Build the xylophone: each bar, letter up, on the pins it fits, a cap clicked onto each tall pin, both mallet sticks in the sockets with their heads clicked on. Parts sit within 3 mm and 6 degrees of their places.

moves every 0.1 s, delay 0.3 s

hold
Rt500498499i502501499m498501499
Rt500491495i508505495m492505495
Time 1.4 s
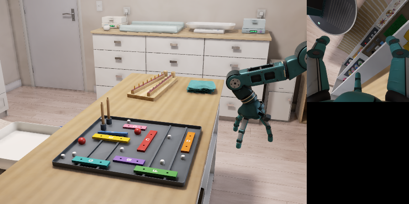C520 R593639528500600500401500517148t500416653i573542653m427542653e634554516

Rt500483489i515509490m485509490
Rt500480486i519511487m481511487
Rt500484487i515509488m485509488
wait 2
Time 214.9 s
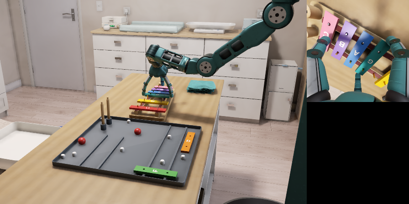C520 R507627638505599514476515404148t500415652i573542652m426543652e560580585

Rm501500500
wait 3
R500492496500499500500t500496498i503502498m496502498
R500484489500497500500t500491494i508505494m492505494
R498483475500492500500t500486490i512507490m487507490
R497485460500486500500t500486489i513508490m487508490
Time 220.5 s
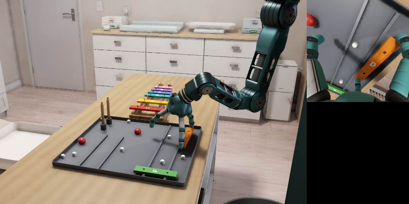C520 R519633527484598506591517463148t500407646i586550643m414550642e597606546

R476482505500533500500
R475484505499533501500
R468486502497532505500
R459488496493529512500
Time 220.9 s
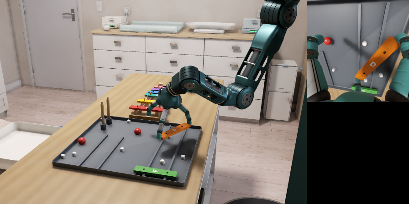C520 R510625529488598513565517426148t500407645i586550643m414550642e581598537

R453489494490528515500
R453491496488528515500
R457491501488529512500
R463492507489531507500
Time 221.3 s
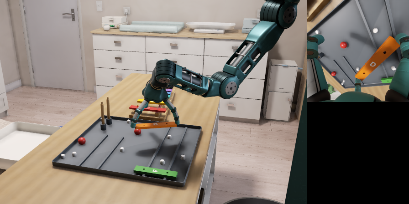C520 R495619529486598513522516404148t500407645i586550643m414550642e564585532

R471493513490531505500
R479494517490530505500
R482494519488530507500
R482493520486529509500
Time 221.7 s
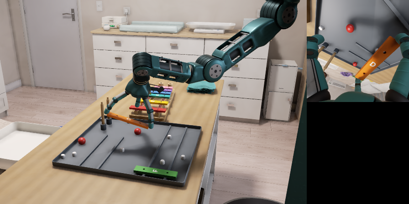C520 R476615529474596506476500403148t500407645i586550643m414550642e549567532

R482493522486529510500
R483493524486529510500
R485492526485529508500
R487493529485529506500
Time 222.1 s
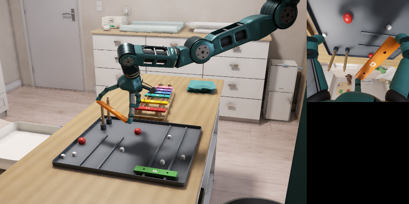C520 R468612537466594502438480425148t500407645i586550643m414550642e540553538

R490493531485530505500
R493493532484530504500
R496495533484529502500
R499497534484529500500
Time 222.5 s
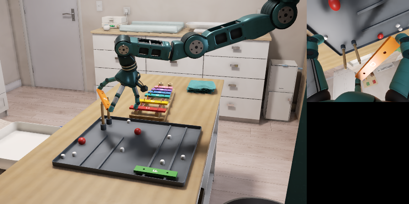C520 R461609548455590500416458464148t500407645i586550643m414550642e537551549

R502499533484529498500
R506501531484529497500
R510503528485529495500
R513506526485529493500
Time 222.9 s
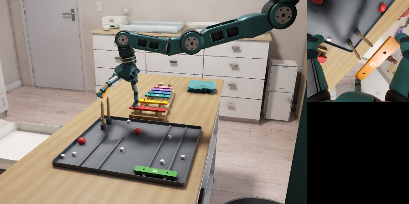C520 R459607563452588500413453515148t500407645i586550643m414550642e537550562

R515506522485529491500
R517507518485528490500
R520507515486528488500
R522507512486527485500
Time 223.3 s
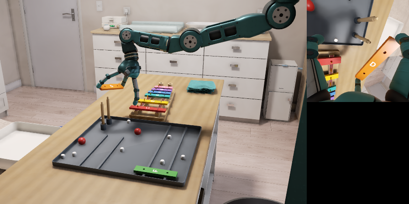C520 R463608575459591499427468561148t500407645i586550643m414550642e538551573

R522508510487527487500
R523509509489529490500
R528511505490530490500
R534511500490529487500
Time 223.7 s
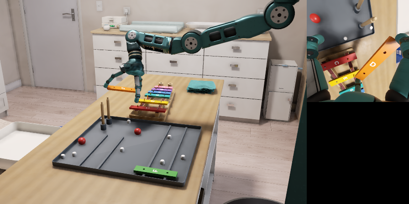C520 R472611581475597493456495590148t500407645i586550643m414550642e541553582

R535512497491525486500
R531511496493521487500
R520511498496515491500
R508511501498508496500
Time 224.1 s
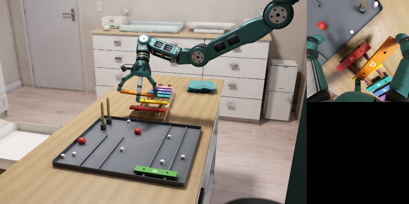C520 R484616583486598486500515599148t500407645i586550643m414550642e552571585

R501508503
R500505502500501500500
R499502501
hold
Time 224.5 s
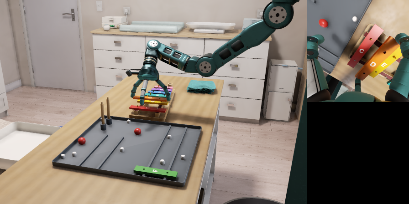C520 R493620582495598480524520595148t500407645i586550643m414550642e559580584

hold
R500500500
hold
hold
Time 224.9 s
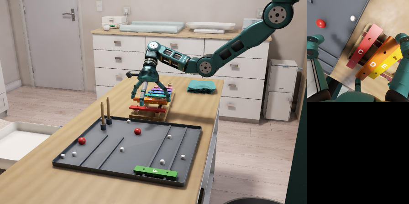C520 R493622583495598480525520595148t500407645i586550643m414550642e559580584

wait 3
R500502500502500499500
R499503500503500499500
R499504500504501499500
R499505500504501499500
R500507499503500499500
R500508500
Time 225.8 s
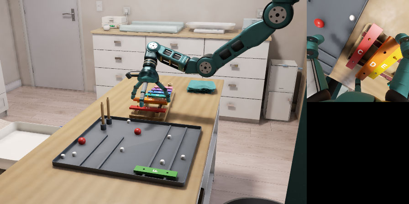C520 R493623583496598482525518595148t500407645i586550643m414550642e559580584

R500509500
R500509500
R500508500
R500506500
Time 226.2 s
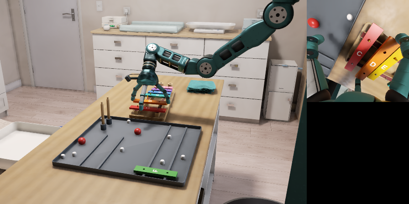C520 R493626583497599487526514596148t500407645i586550643m414550642e559581582

R500503500
hold
hold
R500500500
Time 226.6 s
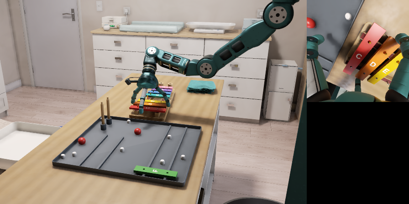C520 R493629583497599487526514596148t500407645i586550643m414550642e559581582

hold
Rt500498499i494496504m506496504
Rt500493496i500500501m501500500
Rt500490494i504502498m497502498
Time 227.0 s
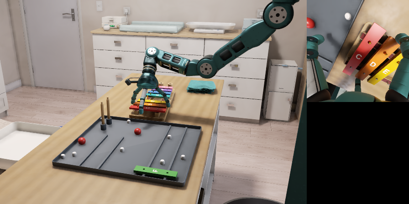C520 R493629583497599487526514596148t500407645i586550643m414550642e559581582

Rt500491495i504502497m496502497
Ri503502497m496502497
Rm498501499
Ri501500499
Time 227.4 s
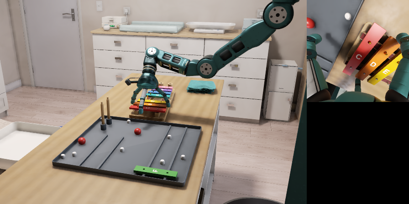C520 R493629583497599487526514596148t500401642i588551642m413550642e559581582

hold
Ri501500500
hold
R500499500t500504503i498499502m502499501
R500493497t500506505i492495506m507496506
R500487492t500506504i491495507m509495507
R501485479t500505504m503498503
R502485465t500504503m504498503
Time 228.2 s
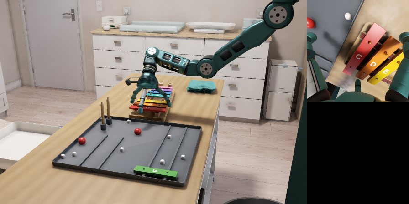C520 R493629583497599487526514596148t500396640i590552640m410552640e559581582

R503489451499500500500t500503503
R503493443t500501500i496498502m505497503
R503497440t500505502i492495504m509495505
R503499440t500501500i500500499m501500500
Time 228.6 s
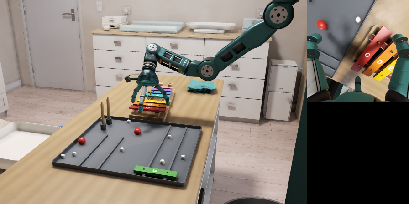C520 R493623575497599487526514596148t500403645i582547647m416548645e560583578

R503500439499500500500
R503500439t500499500i505503498
R502500440499500501500
R502500440
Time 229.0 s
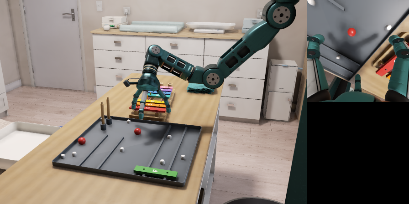C520 R494621549497599486526514595148t500407647i577544649m423545649e562588565

R503500439
R503500440499500500500
R503500440
R503500440499500501500
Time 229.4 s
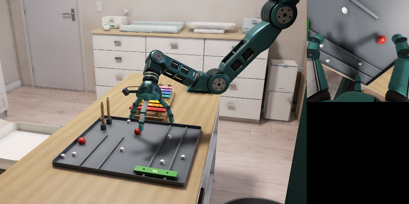C520 R495621523496599486526515595148t500406647i582547647m419547647e563589553

R503500440
R503500440
R503501440498501501500
R502504442
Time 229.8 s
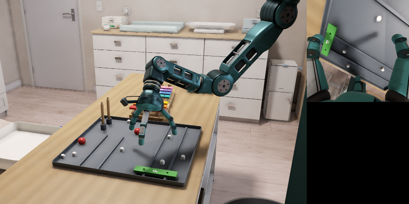C520 R496621496496599485526515595148t500406647i582547647m419547647e563587540

R502508450
R502510460
R501511474
R500509487
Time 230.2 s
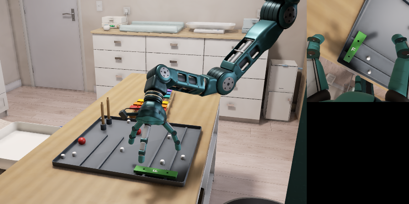C520 R497622470496599484527517595148t500406647i582547647m419547647e561580527

R500506495
R500503498
hold
R500501500
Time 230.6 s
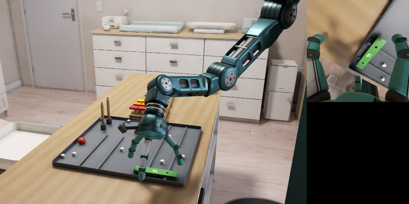C520 R497627458496599484527517595148t500406647i582547647m419547647e560574520

hold
hold
hold
R500503501
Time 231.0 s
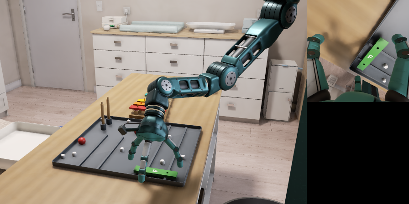C520 R497628457495598483527517595148t500406647i582547647m419547647e560574519

R501507500
R501510500
R501511500
R500511500
R500511500t500505503i495497503m501499501
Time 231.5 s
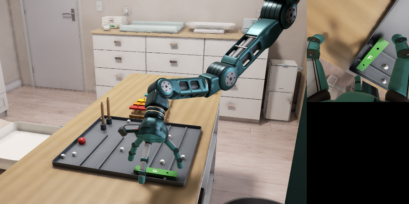C520 R497629457495598483527517595148t500406647i582547647m419547647e560574520

R500508500t500507504i493496504m506496504
R500506500m509495506
Ri495497503
Rt500502501i499500500m498501499
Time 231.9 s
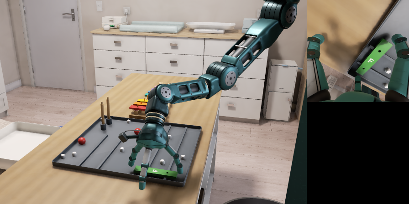C520 R498634457495599483527517595148t500407648i581547648m419547647e560573519

hold
Rt500502501
Rm501499500
Rt500502500i495497502m507496503
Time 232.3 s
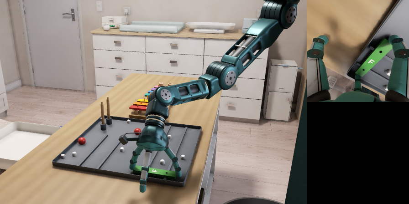C520 R498636457495599483527517595148t500414651i577545650m423544650e560573519

Rt500505501i490494504m512493505
R499494503t500506502i489494505m512493506
R498486507
R496479515500498500500
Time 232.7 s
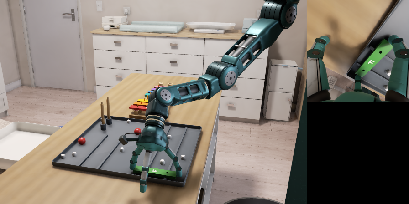C520 R498636457495598483527517595148t500416652i576544650m422545649e560573519

R494473525500495500500m511494504
R491468536500492499500
R489466545500490499500
R487465550500489500500
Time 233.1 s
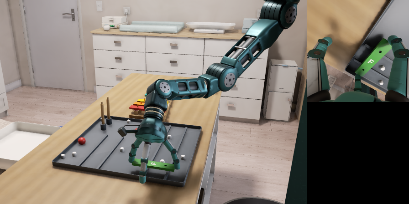C520 R496629462495598483525518595148t500421654i576544651m424544651e560575522

R487465551500488500500
R487465551500488499500
R488465550501488499500
R488468546501490499500
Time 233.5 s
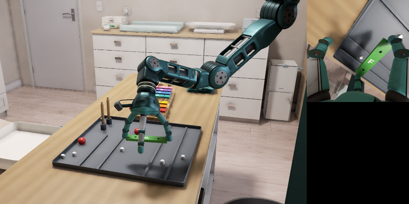C520 R492615481498598482511518598148t500422654i576544651m424544650e556576531

R490473539500492499500
R493480529500495500500
R495487518500497500500
R498493509
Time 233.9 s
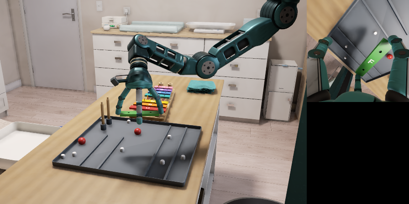C520 R487600502501598482495518598148t500422654i576544651m424544650e547569541

hold
R500500500
hold
hold
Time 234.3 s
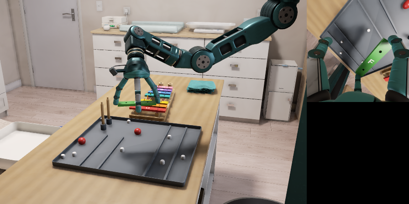C520 R485596509502598482491518598148t500422654i576544651m424544650e544565546

B500500499
B500500490
B500500476
R500500501 B500500460
R500500502 B500500447
R500500503 B500500437
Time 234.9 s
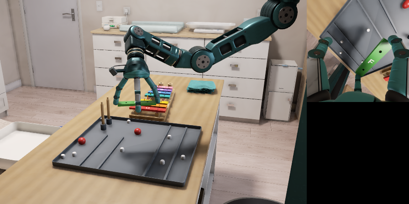C520 R485596510502598482492518598148t500422654i576544651m424544650e544565547

B500500431
B500500428
B500500428
B500500431
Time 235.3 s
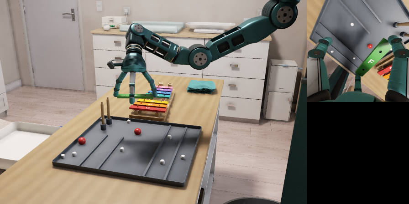C520 R481596533499598482507518598148t500422654i576544651m424544650e545565560

B500500438
B500500449
B500500461
B500500475
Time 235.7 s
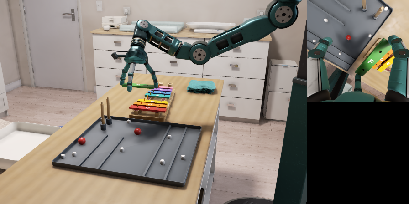C520 R481596566495598483528518594148t500422654i576544651m424544650e550565579

R499500498
hold
hold
R500499499
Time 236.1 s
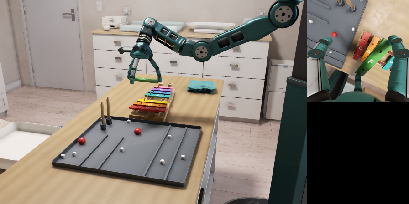C520 R485596585493598483539518590148t500422654i576544651m424544650e554565590

hold
hold
hold
R503505505500499500500
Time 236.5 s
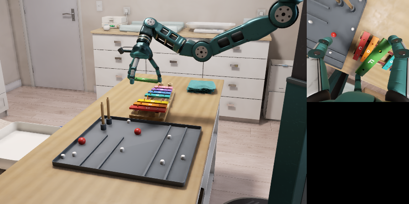C520 R485596585493598484539518590148t500422654i576544651m424544650e554565590

R507511511500498500500
R512518518500497500500
R515524525500495500500
R519531531501493499500
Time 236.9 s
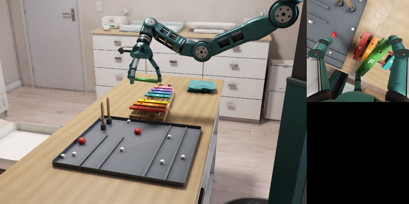C520 R485596585493598484539518590148t500422654i576544651m424544650e554565590

R521534533501493499500
R519532529501494499500
R515527523500495500500
R509518514500497500500
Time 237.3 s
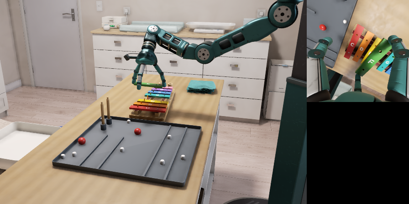C520 R492607596495598483532517593148t500422654i576544651m424544650e559568595

R505512508
R502506504
R501503502
hold
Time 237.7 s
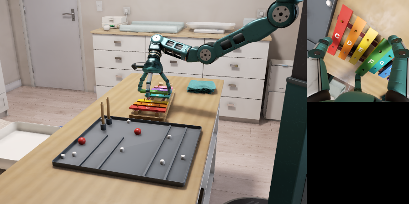C520 R498618606496598483525517595148t500422654i576544651m424544650e562570600

R500501500
hold
hold
hold
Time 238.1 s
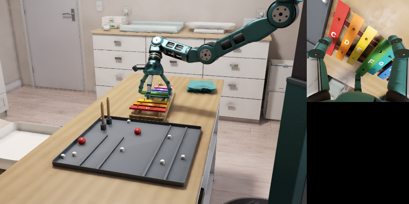C520 R499620607497599483525517595148t500422654i576544651m424544650e563570600

R500502500501500500500
R500506501501500499500
R500508501
R500509500
R501510500
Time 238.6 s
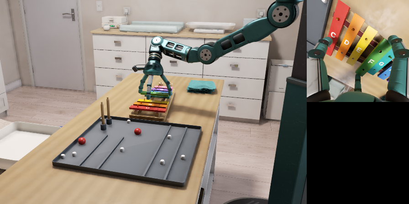C520 R499621607497599484525516595148t500422654i576544651m424544650e563570600

R501509500
R500507500
R500506500
hold
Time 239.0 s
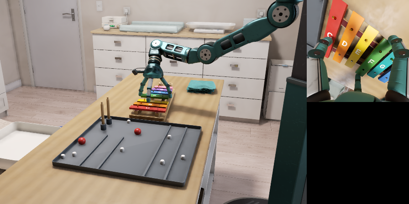C520 R499625607498599484525516595148t500422654i576544651m424544650e562570600

hold
hold
R500500500
hold
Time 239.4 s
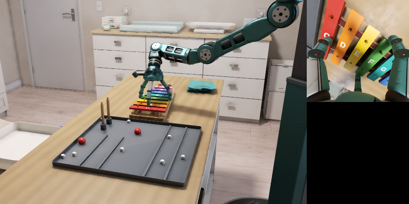C520 R499627607498599484525516595148t500422654i576544651m424544650e562570600

Rt500496498i493496502m507496502
Rt500490496i500500499m500500499
Rt500487494i504502497m496502497
Rt500489495i504503497m496503498
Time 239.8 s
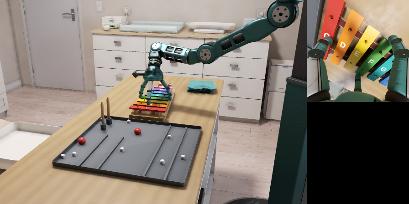C520 R499627607498599484525516595148t500422654i576544651m424544650e562570600

Ri504502498m496502498
Ri502501499m498501499
hold
hold
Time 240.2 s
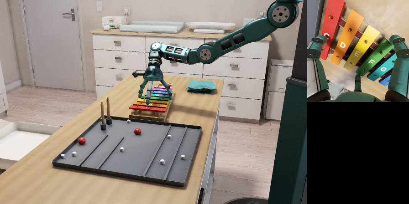C520 R499627607498599484525516595148t500409649i579546648m421546648e562570600

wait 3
R500497499
R501494498t500505503i497498502m502499502
R501491494501501500500t500510505i492496505m507496505
R502489490t500513505i489494505m510494505
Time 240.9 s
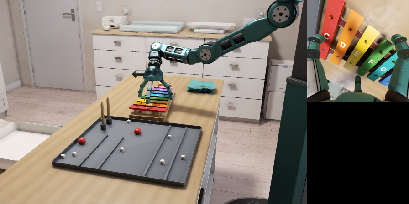C520 R499627607498599484526516595148t500407647i581547647m419547647e562570600

R503488486500502500500i490494504m511493504
R504488483500503500500t500506501i491495502m510494502
R506488479501504500500i490494501m510494501
R506487476502505499500t500503500i490494500m510494500
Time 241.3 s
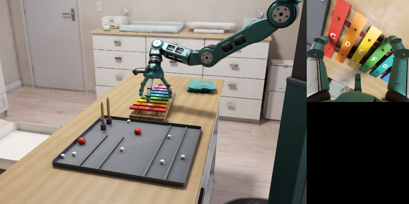C520 R500623604497599485527515595148t500418652i573542652m426542652e563573598

R506487473501505499500t500505500i491495500m510494500
R507488471501506499500t500509500i491495500m509495500
R507490470502506499500t500509500i491495500m510494500
R507492469502506499500t500509500i491495500m510494500
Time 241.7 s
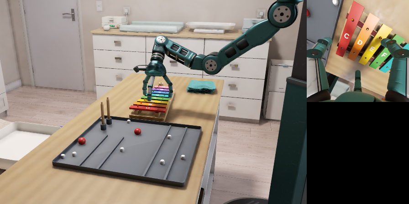C520 R502617594497599488533513594128t500423653i561535653m439535653e567580592

R507494468501507500500t500508500i491495500m510494500
R507496469501507500500t500508500i490494500m510494500
R508499469502507499500t500508500i490494500m510494500
R507502469502507499500t500509500i490494500m510494500
